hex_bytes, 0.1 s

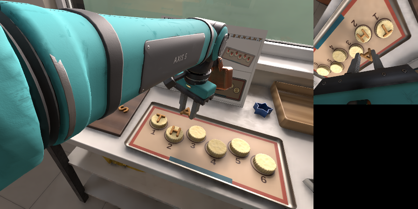R 113 359 390, -1 100 0, -66 -1 75, 33. Camera 448, 3 65 76, 100 -4 0

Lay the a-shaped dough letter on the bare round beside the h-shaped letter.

7E778885A7F08077DEBD6
